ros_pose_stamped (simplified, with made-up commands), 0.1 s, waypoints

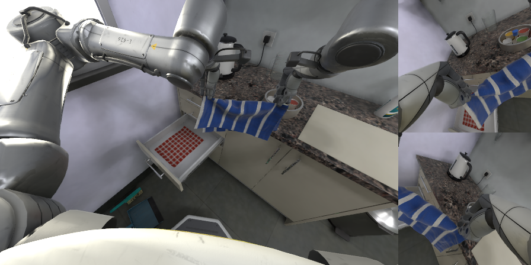R 515 -202 1092, 0 0 -100, 100 -3 0, 0, tips 17 40 134, 25 53 135, 6 52 136, -11 52 132. L 523 24 1091, 0 0 -100, -100 3 0, 0, tips 17 -41 134, 25 -53 135, 7 -52 136, -11 -52 132. Base. Camera 131 9 1358, 63 8 -77, 13 -99 0
right_pose: {position: {x: 0.5154, y: -0.2024, z: 1.0919}, orientation: {x: 0.719, y: 0.695, z: 0.000, w: 0.001}}
right_gripper: {position: 0.0000}
right_thumb: {thumb_x: 0.0169, thumb_y: 0.0401, thumb_z: 0.1336}
right_index: {index_x: 0.0254, index_y: 0.0526, index_z: 0.1351}
right_middle: {middle_x: 0.0064, middle_y: 0.0524, middle_z: 0.1362}
right_ring: {ring_x: -0.0110, ring_y: 0.0518, ring_z: 0.1318}
left_pose: {position: {x: 0.5230, y: 0.0243, z: 1.0906}, orientation: {x: 0.697, y: -0.717, z: 0.000, w: 0.000}}
left_gripper: {position: 0.0000}
left_thumb: {thumb_x: 0.0170, thumb_y: -0.0410, thumb_z: 0.1338}
left_index: {index_x: 0.0247, index_y: -0.0531, index_z: 0.1352}
left_middle: {middle_x: 0.0069, middle_y: -0.0521, middle_z: 0.1361}
left_ring: {ring_x: -0.0112, ring_y: -0.0518, ring_z: 0.1317}
base: {forward: 0.0000, left: 0.0000, turn_left: 0.000}

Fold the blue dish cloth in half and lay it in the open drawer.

right_pose: {position: {x: 0.5154, y: -0.2026, z: 1.0815}, orientation: {x: 0.719, y: 0.695, z: 0.001, w: 0.002}}
right_thumb: {thumb_x: 0.0179, thumb_y: 0.0540, thumb_z: 0.1286}
right_index: {index_x: 0.0226, index_y: 0.0437, index_z: 0.1312}
right_middle: {middle_x: 0.0061, middle_y: 0.0473, middle_z: 0.1331}
left_pose: {position: {x: 0.5225, y: 0.0242, z: 1.0801}, orientation: {x: 0.697, y: -0.717, z: 0.000, w: 0.000}}
left_gripper: {position: 0.0003}
left_thumb: {thumb_x: 0.0180, thumb_y: -0.0548, thumb_z: 0.1288}
left_index: {index_x: 0.0226, index_y: -0.0442, index_z: 0.1317}
left_middle: {middle_x: 0.0062, middle_y: -0.0466, middle_z: 0.1332}
base: {forward: -0.0007, left: 0.0003, turn_left: 0.001}
